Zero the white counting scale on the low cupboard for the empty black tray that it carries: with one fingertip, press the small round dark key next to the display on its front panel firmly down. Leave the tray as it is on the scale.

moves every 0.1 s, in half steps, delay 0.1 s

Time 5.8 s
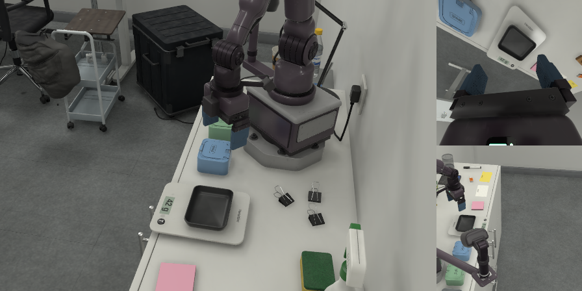C538 R504645454500600500558500418094e537547500

hold
R489504489498500500500
R475510473494500497500
R457518455490500497500
R445524441486500496500
R439530434484500496500
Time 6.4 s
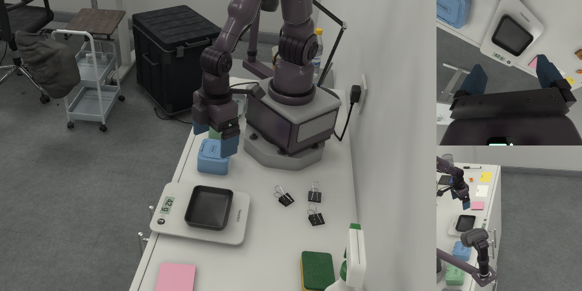C538 R497647446502600495558495418094e533550495

R440536432484500496500
R439542434484500496500
R441548437484500496500
R447554441484500496500
R452562446484500496500
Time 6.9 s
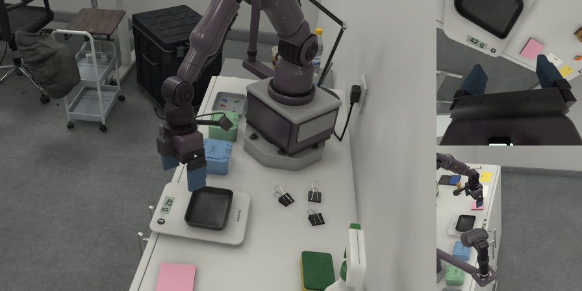C538 R481658429506598481557481420094e517561483

R461572455484500496500
R470576466486500496500
R480570479490500497500
R489558489492500499500
R497540496
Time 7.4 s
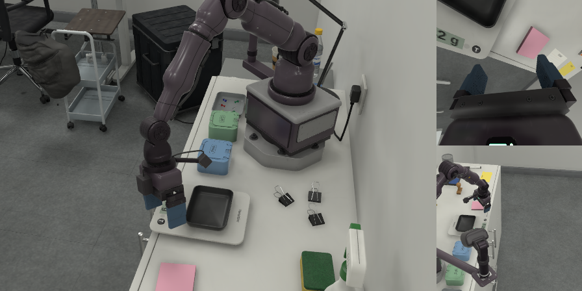C538 R473677420510595471556471423094e502577477

R500524498
R500512500
hold
hold
R500502500
R502510500
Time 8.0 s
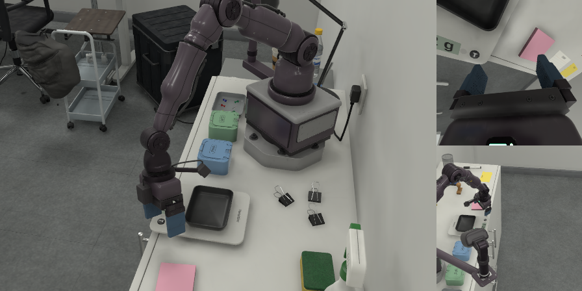C538 R473682419509595469556470423094e499581476

R502522502
R504528502
R502526502
R500520500
R500516500
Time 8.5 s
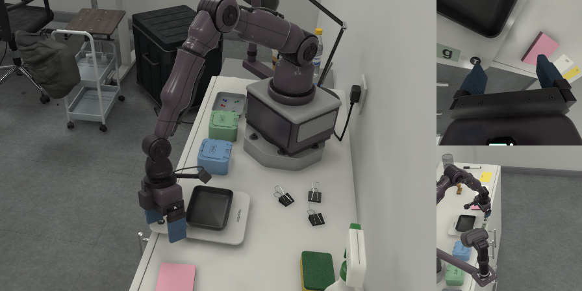C538 R473687420509595469556470423094e498585475

R500514500
R500514500
hold
hold
R500488500
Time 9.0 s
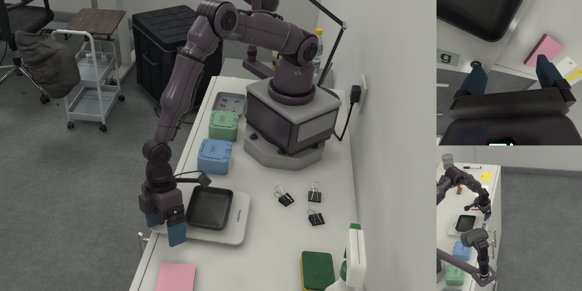C538 R473689420509595470556470423094e498586474

R500464502
R502438504
R503422504
R509412511
R514410518
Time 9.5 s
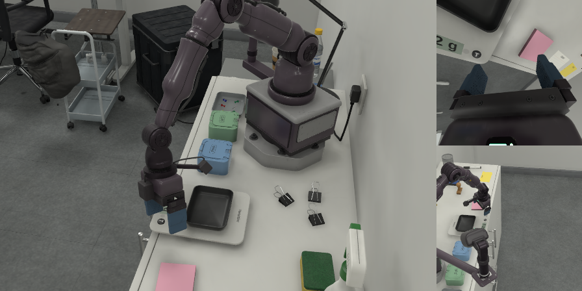C538 R473678421509595469556470423094e501578477

R517418522
R519430524
R518446520
R512464516
R507482509
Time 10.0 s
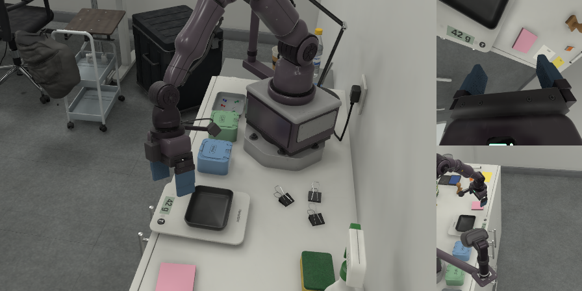C538 R478657426509595469556470423094e510564486

hold
hold
hold
hold
hold
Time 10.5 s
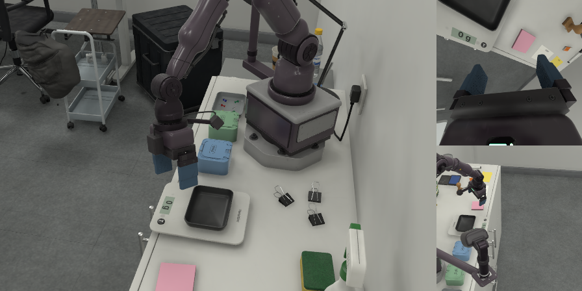C538 R479655427509595469556470423094e512562487

hold
hold
hold
hold
hold
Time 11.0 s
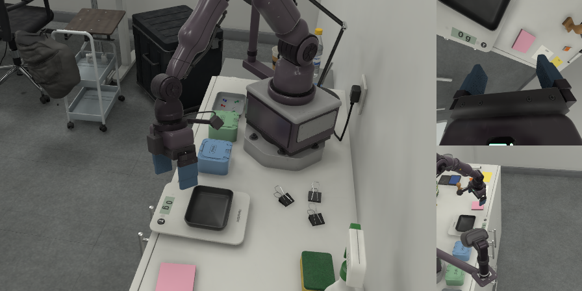C538 R479655427509595470556470423094e511562487

done
